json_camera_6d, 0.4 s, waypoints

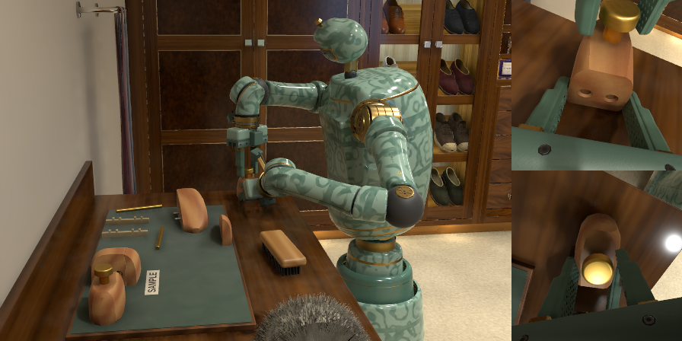R -23 0 1571, 0 97 25, 72 -18 67, 40. L -7 70 1552, -32 26 91, 93 -10 35, 55. Base. Camera 499, 1 -96 -27
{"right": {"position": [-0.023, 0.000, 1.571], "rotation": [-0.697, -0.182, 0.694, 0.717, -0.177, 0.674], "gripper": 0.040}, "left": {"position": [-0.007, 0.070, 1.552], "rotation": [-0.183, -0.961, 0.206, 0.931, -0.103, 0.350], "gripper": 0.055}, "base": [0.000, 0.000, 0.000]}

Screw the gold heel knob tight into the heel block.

{"right": {"position": [-0.022, -0.001, 1.570], "rotation": [-0.999, 0.011, -0.050, -0.051, -0.251, 0.967], "gripper": 0.040}, "left": {"position": [-0.007, 0.070, 1.552], "rotation": [-0.187, -0.960, 0.209, 0.931, -0.105, 0.351], "gripper": 0.045}, "base": [0.000, 0.000, 0.000]}
